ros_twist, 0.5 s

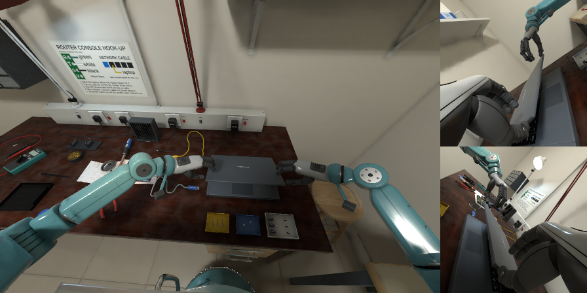R 462 -224 862, 20 37 -91, 42 80 42, 31, tips 23 34 121, 21 79 125, 4 79 125. L 463 82 862, 20 -38 -90, -42 80 -43, 32, tips 21 -32 122, 21 -79 125, 4 -79 125. Base. Head 3 47. Camera 155 5 1344, 69 4 -73, 6 -100 0

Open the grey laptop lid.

right_twist: {linear: {x: -0.008, y: 0.053, z: -0.019}, angular: {x: 0.00, y: 0.00, z: 0.00}}
right_gripper: {position: 0.050}
right_thumb: {thumb_x: -0.014, thumb_y: -0.040, thumb_z: 0.008}
right_index: {index_x: 0.000, index_y: 0.000, index_z: 0.000}
right_middle: {middle_x: 0.000, middle_y: 0.000, middle_z: 0.000}
left_twist: {linear: {x: -0.007, y: -0.055, z: -0.018}, angular: {x: 0.00, y: 0.00, z: 0.00}}
left_gripper: {position: 0.050}
left_thumb: {thumb_x: -0.010, thumb_y: 0.037, thumb_z: 0.005}
left_index: {index_x: 0.000, index_y: 0.000, index_z: 0.000}
left_middle: {middle_x: 0.000, middle_y: 0.000, middle_z: 0.000}
cmd_vel: {linear: {x: 0.000, y: 0.000}, angular: {z: 0.000}}
head: {pan: 0.00, tilt: 0.00}
